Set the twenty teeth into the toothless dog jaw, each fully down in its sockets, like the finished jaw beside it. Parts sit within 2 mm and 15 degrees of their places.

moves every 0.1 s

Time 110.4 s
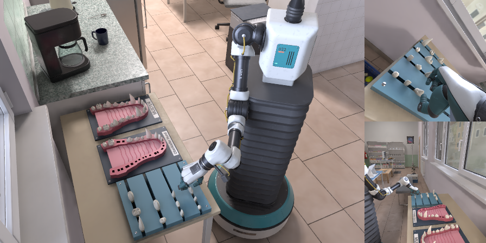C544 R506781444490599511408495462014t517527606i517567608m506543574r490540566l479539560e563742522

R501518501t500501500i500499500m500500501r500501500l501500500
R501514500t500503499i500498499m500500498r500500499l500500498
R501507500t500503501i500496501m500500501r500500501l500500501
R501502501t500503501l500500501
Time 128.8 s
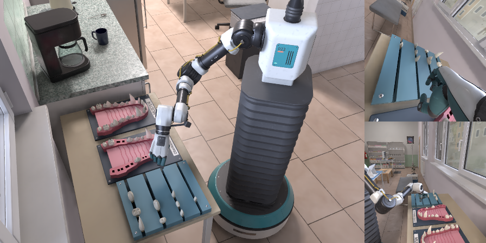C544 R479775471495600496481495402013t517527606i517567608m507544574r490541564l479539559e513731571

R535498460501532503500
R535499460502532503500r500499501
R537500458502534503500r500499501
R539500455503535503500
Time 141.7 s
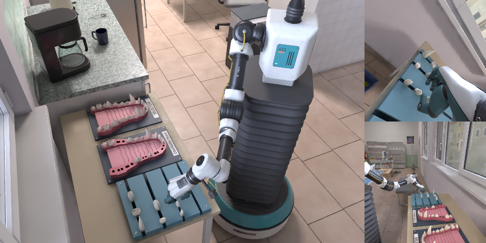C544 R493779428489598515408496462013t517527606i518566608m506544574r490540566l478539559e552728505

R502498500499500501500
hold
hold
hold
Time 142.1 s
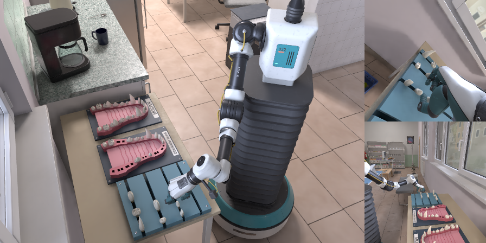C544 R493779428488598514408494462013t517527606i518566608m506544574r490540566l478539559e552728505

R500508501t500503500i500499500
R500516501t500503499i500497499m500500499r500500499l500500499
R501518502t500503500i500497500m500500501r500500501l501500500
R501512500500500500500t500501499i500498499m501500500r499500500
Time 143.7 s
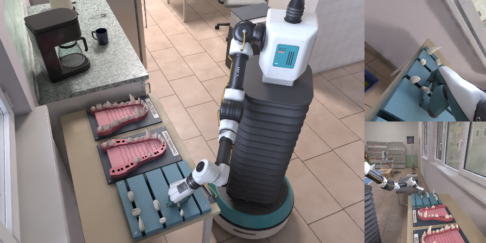C544 R493786428489598514408495462002t517534606i518557608m506543570r491540562l479540556e552727504

R501478501500499500500m500500497r500500497l500500498
R499468503500497500500
R494464510500490500500i501496498m500501498r499501498l500501498
R490467519500482500500
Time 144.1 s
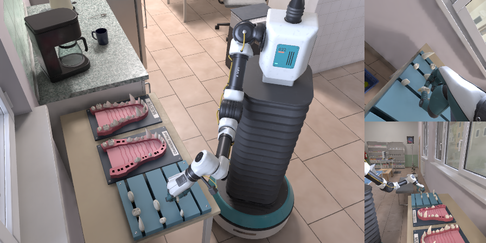C544 R491775430488598513411495454002t517534606i519557608m506544567r490540559l479540554e552730507

R485472527500475500500
R479478536500470500500m500500499r500502499
R473485544500466500500
R469491551500463501500
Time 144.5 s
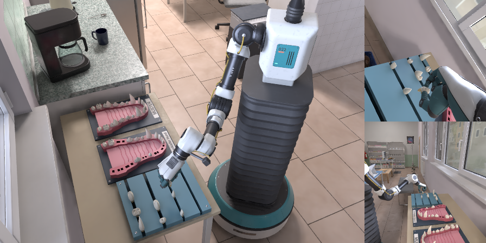C544 R483768444484598507437495423002t517534606i519557608m506544566r490542558l478541553e543740525

R468494552500461501500
R469497551500462501500
R470498549500463500500
R473498546500466499500
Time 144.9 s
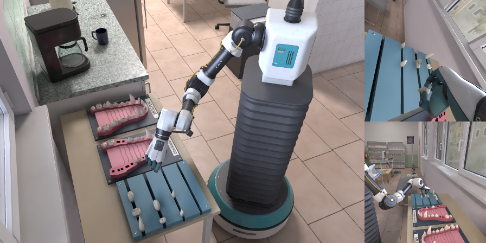C544 R471768463481598499481495402002t517534606i519557608m506544565r490542558l479541553e518736556

R474498543500468499500
R475499540500470499500
R475502537500473499500
R476505535500475500500
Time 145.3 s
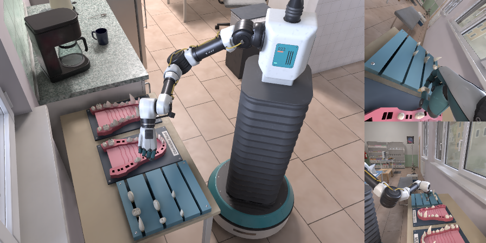C544 R462769478484598492521496402002t517534606i519557608m506544565r490542558l479541553e498713576

R477510533500475500500
R481514527500478500500
R488519518499484499500
R496521509500491499500
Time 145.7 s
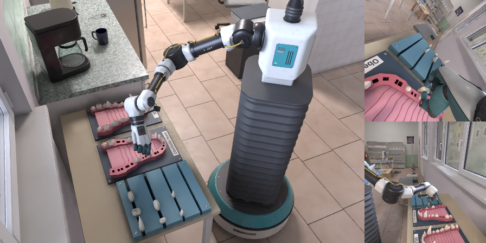C544 R455775487487598487545495411002t517534606i519557608m506544565r490542558l479541553e493705576

R500516504500495500500
R501507502
hold
hold
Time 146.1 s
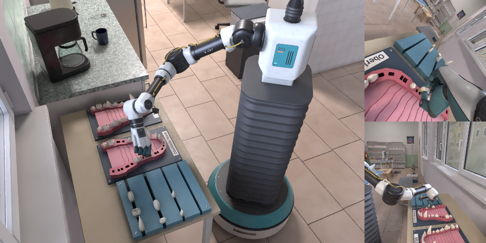C544 R455779488487598487548495412002t517534606i519557608m506544565r490542558l479541553e495709574

hold
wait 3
R502499500500501499500
R502501500
R502503500
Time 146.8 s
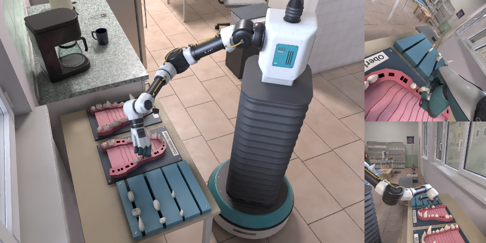C544 R455779488488598487547494412002t517534606i519557608m506544565r490542558l479541553e495709574

R501504500
R501504500
R501504500
R502504500
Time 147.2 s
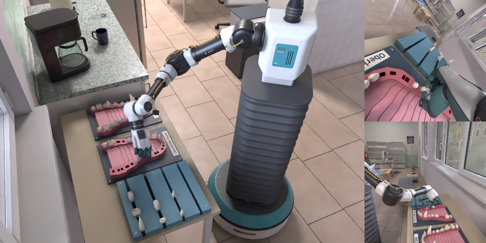C544 R455782488488598487547494412002t517534606i519557608m506544565r490542558l479541553e496711573

R501504500
R501505500
R501505500
R502504500
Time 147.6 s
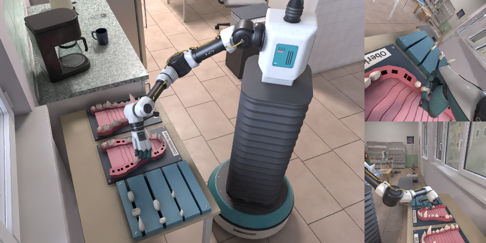C544 R455784488488598487547494412002t517534606i519557608m506544565r490542558l479541553e497713572

R501502500t501503499
hold
R501499500
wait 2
Rt501502499i500498499
R501498500t500501500i500499500
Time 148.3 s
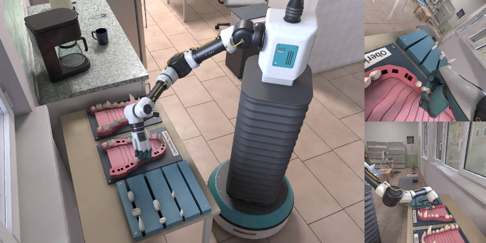C544 R455785488488598487547494412002t518534606i519557608m506544565r490542558l479541553e498714571

Rt500498500i500502500
R501497500t500496501i500504500
R501495500t500495500i500504500
R501490500
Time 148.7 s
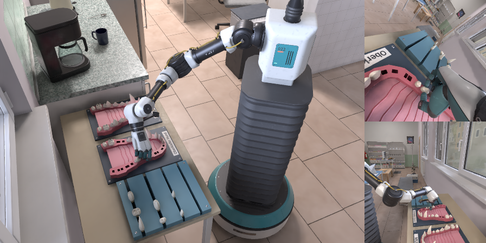C544 R455784488488598487547494412009t518529607i519561608m506544565r490542558l479541553e497714571

R501474500t500500499i500503500m500499504r500499503l500500502
R501457500t500502500i499502500m500500506r500498504l500500503
R501443501m500500506r500498504l500500503
R502442501m500500504r500498503l500500503
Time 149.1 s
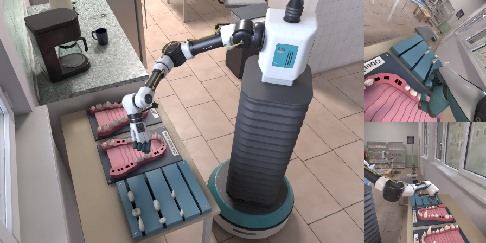C544 R455768488487598487547494412009t518530607i518564608m506544572r490540562l478541556e492702577

R502459500m500500502r500500502
R502481500m500500502r500500502
Rr500500502l500499501
Rr500500502
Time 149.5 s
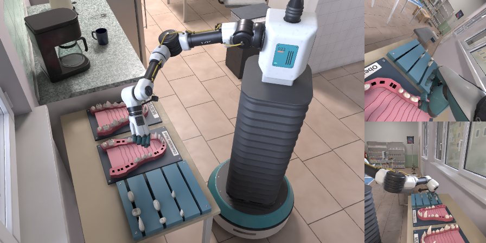C544 R455761488488598487547494412008t518530607i518564608m506543574r490539565l478540558e488688578

Rl501499502
Rt500499501i500501502r500501501
Rt500493509i498509511
Rt501481516i497525516
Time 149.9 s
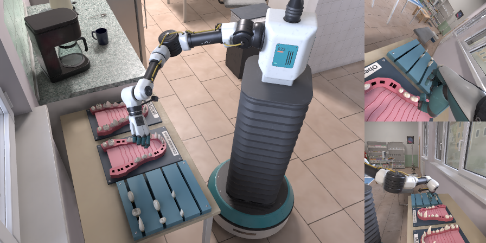C544 R455761488488598487547494412016t518526613i516571617m506544574r490540566l479539560e488689578

Rt500469515i498533512
Rt500467507i500526504
Rt498478501i501514499
Rt497489499i500507499
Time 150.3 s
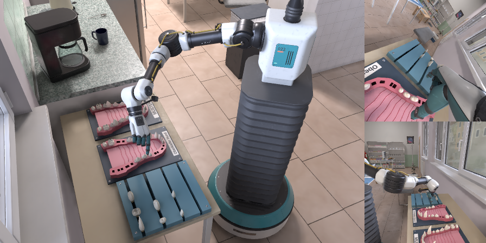C544 R455761488488598487547494412068t517490624i515603624m506544574r490540566l479539560e488689578

Ri500504499
hold
hold
R507493491500505500500t500514501i500489501
R513488481501510499500t500515501
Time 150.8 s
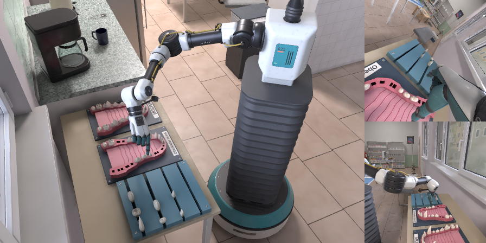C544 R455760487488598488545494411067t515491624i515602625m506544574r490540566l479539560e488689578

R520488471501516498500i500487501
R523493467501520498500i500487500
R525497463501524498500i500487500
R524497460501526498500i500488500
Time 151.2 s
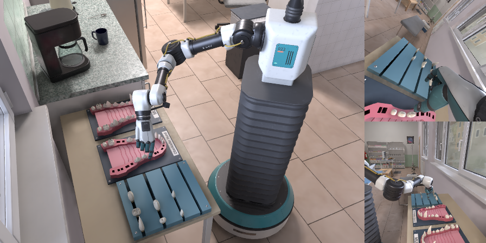C544 R463758475488599493522495403043t515505626i515584625m506544574r490540566l479539560e493704575

R525498457501528498500t500503498i500488500
R527498455501529498500t500510500i500488500
R530498452500531498500t500512500i500493500
R531498449500533497500t500512500i500495500
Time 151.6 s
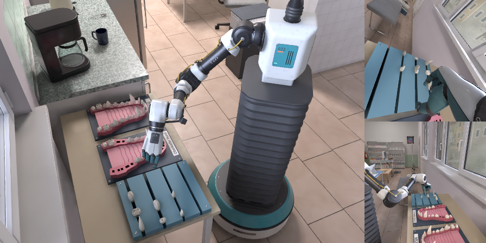C544 R473758458490599498484496401029t515513624i515570625m506544574r490540566l479539560e511730555

R533499447500535497500t500510500i500496500
R534500445500536497500t500510500i500497500
R535502444500538497500t500501499i500496499r500500499l500500499
R535506444499538497500t500502500i500499500
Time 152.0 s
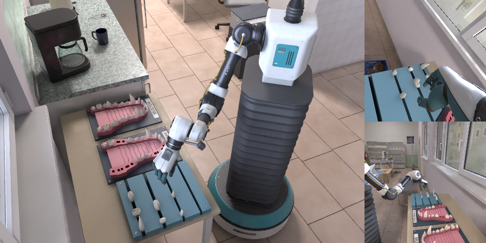C544 R485758437495600501440498420016t515524624i515566625m506544574r490540566l479539560e536736523

R533513448499536497500t500502500i500498500
R528522458498532498500t500507499i500495499m500500498r500500498l500500498
R521529468498528499500t500501500i499500500m500500501r500500501l500500501
R513531481499520500500t499501500i499503500m500500501r500500501
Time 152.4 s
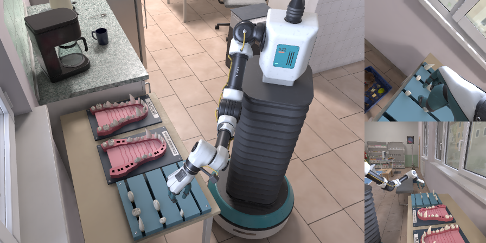C544 R496765419499600500411499453011t515527624i515563625m506543573r490540565l479539558e551727504

R507528491499511500500
R503520498
R501510500499502500500
hold
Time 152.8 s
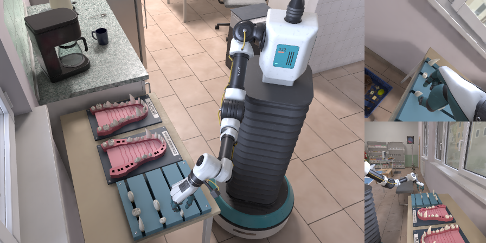C544 R498774417499600500407499463014t515527624i515567625m506544574r490540566l479539560e552723501

R501499501
hold
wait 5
R501498502
hold
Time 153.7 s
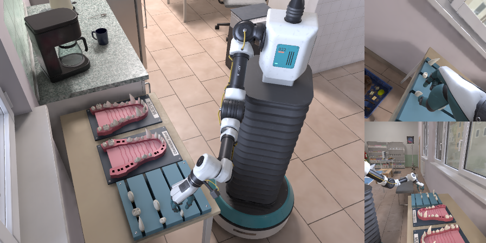C544 R498774417499600500407499463014t515527624i515567625m506544574r490540566l479539560e552723501

hold
hold
R501506501t500503500i500497500
R501514501t501503500i501497500m500500499r500500499l500500499
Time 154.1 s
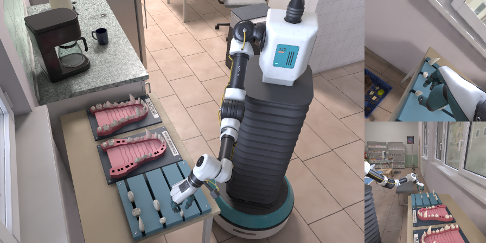C544 R498776417499600500407499463012t515528624i515566625m506544574r490540566l479539560e552723501

R501517501t500503500i500497500m500500499r499500500
R501512501t500503500i500497500
R501506501i500497500m500500501
R501502501t500503500i500496500m500500501l500500501
